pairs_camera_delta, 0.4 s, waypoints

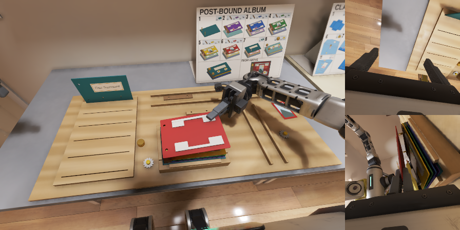R 117 8 445, -77 57 -30, 13 59 79, 5. L -480 -53 357, 0 62 78, 99 -9 7, 110. Base. Head -7 52. Camera 463, 0 -62 -79

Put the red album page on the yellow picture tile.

R: position x=+0 y=+8 z=+10 grip=-5 | L: position x=+0 y=+0 z=+0 | base forward=+0 left=+0 turn_left=+0.0
